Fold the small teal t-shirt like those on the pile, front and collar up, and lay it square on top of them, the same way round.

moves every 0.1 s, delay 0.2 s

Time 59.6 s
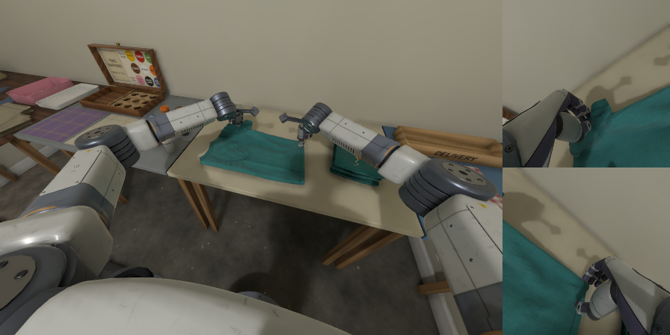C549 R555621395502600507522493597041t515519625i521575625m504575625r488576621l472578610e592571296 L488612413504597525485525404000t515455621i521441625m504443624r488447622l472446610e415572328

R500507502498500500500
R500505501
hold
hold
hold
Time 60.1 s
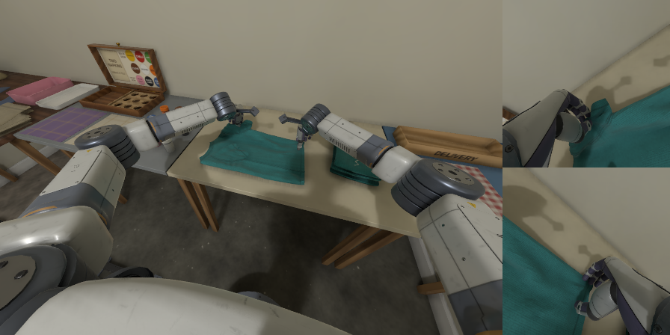C549 R555624396501600503522497597041t515519625i521575625m504575625r488576621l472578610e589572297 L488612413504597524485525404000t515455621i521441625m504443624r488447622l472446610e415572328

R500502500
R502505500
R502507499
R502506499
R500504500
R500504500
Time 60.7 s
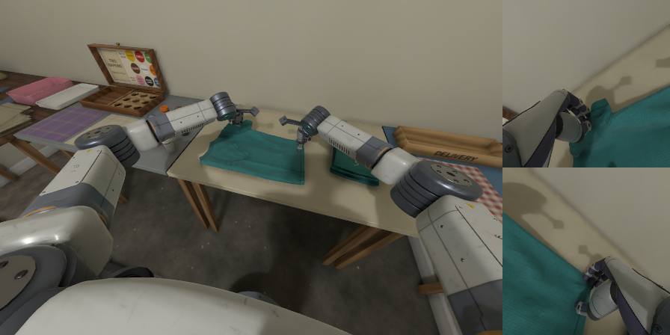C549 R555626396501600503522497597041t515519625i521575625m504575625r488576621l472578610e589573297 L488612413504597524485525404000t515455621i521441625m504443624r488447622l472446610e415572328

R500504500
R500505500
hold
Rt501499500
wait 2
Rt501503500i500499500m501499500r500494500l500494500
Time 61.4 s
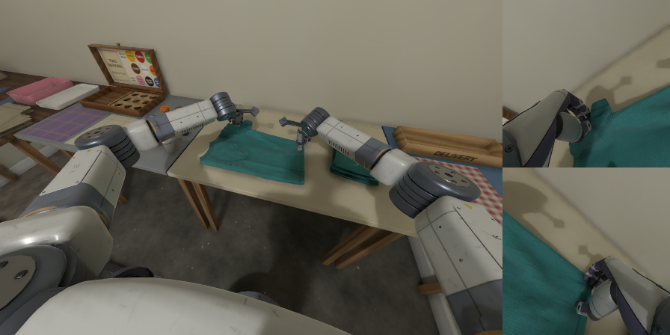C548 R555627396501600503522497597041t515519624i521575625m504575625r488576621l472578610e589573297 L488612414504597525485525404000t515455621i521441625m504443624r488447622l472446610e415572328

Rt501510499i500496500m501498500
Rt502516497i500492499m500496499
R501504500t501516497i500492499m500496499r500498500
Rt501511498i500494499m500495499r500497500l501497500
R500503499t500503500r500496500l501496500
R500504499t500498501i500499500r500496500l500496500
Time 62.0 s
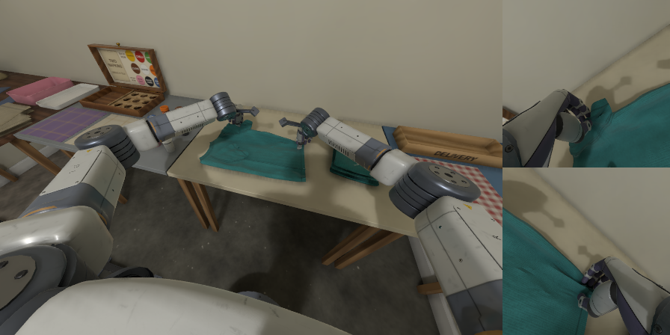C549 R555627396501600503522497597020t516534622i521567624m504571624r488569621l472572610e589573297 L488612413504597525485525404000t515455621i521441625m504443624r488447622l472446610e415572328

Rt499495502m500499501r500497500l500497500
Rt499494502i500501501r500498500l500497500
Rt499494502r500498500
R500505499r500499500l500499500
Rt499493501i500502500m500501500r500503500l500503500
Rt499491501i500503500m500502500r500506500l500506500
Rt499490502i500504501r500506500l500507500
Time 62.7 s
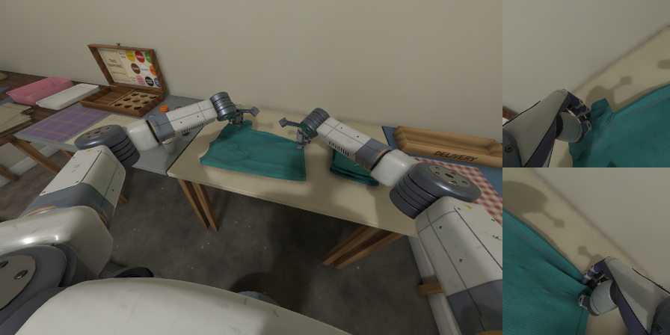C548 R555627396501600503522497597018t516534623i521566625m504568625r488564621l473565610e590574297 L488612414504597525485525404000t515455621i521441625m504443624r488447622l472446610e415572328

Rt500490502m500502501
Rt500490502i500503501m500502501
R500505499t500494502i500499500m500500501r500499500l500499500
Rt500494502i500499500
Rt500500501i500497499r500494500l500493500
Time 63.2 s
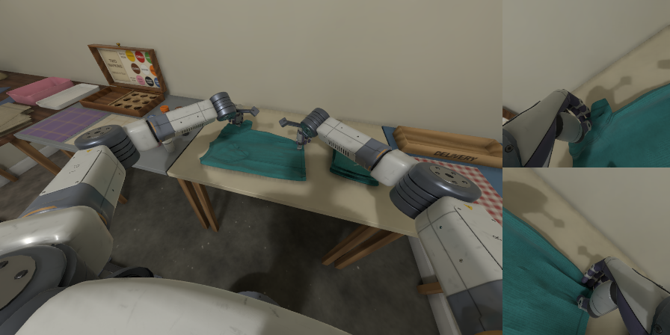C548 R555627396501600503522497597026t515528623i521570626m504570625r488570621l473573610e590574297 L488612414504597525485525404000t515455621i521441625m504443624r488447622l472446610e415572328

R500505498t501508499i500494499m500497499r500494500l500493500
Rt501515496i500490498m500495498r500495500
R501505499t502517494i500490497m500494498r500497500l500497499
R501504499t502516494i499490497m500494498r500497500l500497499
Rt501508497i499494499m500496500l500498500
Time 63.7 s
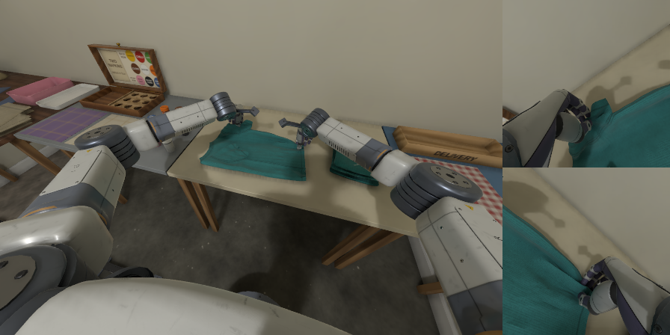C548 R555627395501600503522497598010t516538622i521561624m504566624r488563621l472565610e590574297 L488612414504597525485525404000t515455621i521441625m504443624r488447622l472446610e415572328

R500503499t500504499i500496499r500498500
R501504499t500503500r500498500l500498500
Rt500500501i500497500r500497500l500497500
R501505500t500497502i500499501m500501501
Rt499495502l500498500
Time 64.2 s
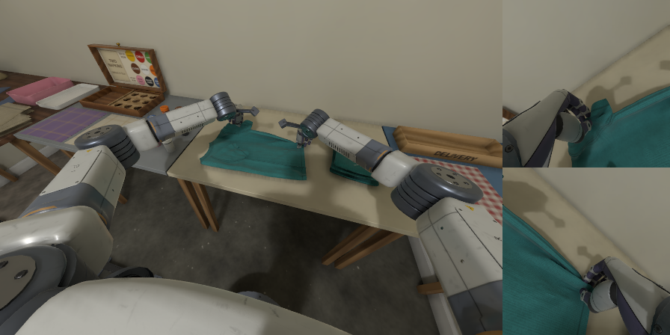C548 R555628395501600503522496597002t516543621i521559623m504561624r488560621l472562609e590574297 L488612414504597525485525404000t515455621i521441625m504443624r488447622l472446610e415572328

Rt499495502m500500501r500498500l500498500
R501505499i500501500m500500501r500499500l500499500
Rt500494502i500502501m500501501r500502500l500502500
R500505498t499493502i500503501m500500501r500504500l500504500
Rt499491502
Rt500498501i500501500r500497500l500497500
R501506498t501506498i500497499m500499499
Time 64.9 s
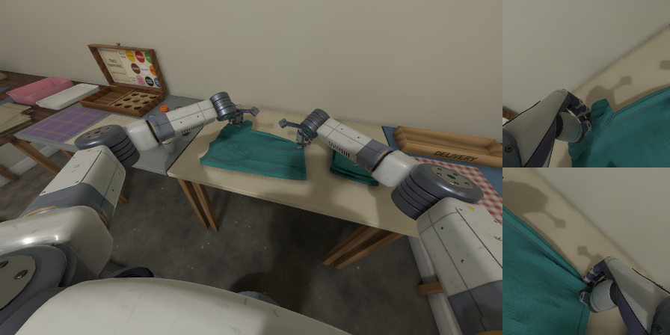C548 R555627395501600504522496597006t516539623i521559625m504561625r488559621l472561609e591574297 L488612414504597525485525404000t515455621i521441625m504443624r488447622l472446610e415572328

R501505498t501512496i500494498m500497499
R501505499t501512496i500493498
Rt502515494i500491497m500496499
Rt502518492i499489496m500496498
R500505499t503523489i499486495m500494498
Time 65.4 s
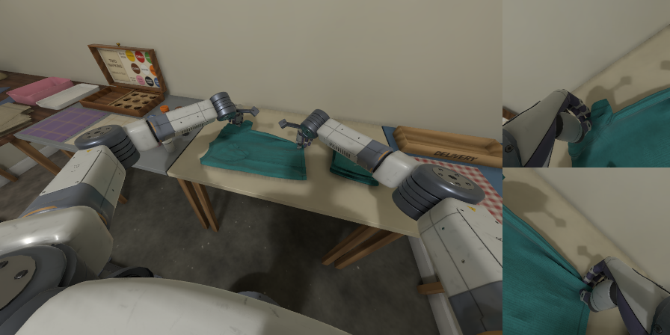C548 R555627394501600503522496597001t516542622i521558624m504559624r488556621l472558609e591574296 L488612413504597525485525404000t515455621i521441625m504443624r488447622l472446610e415572328

R500505498m500494498r500499500
Rt503524488i499484494l500499500
Rt503524487m500493497r500498500l500498500
Rt503524487i499482493
R501505499m501493497
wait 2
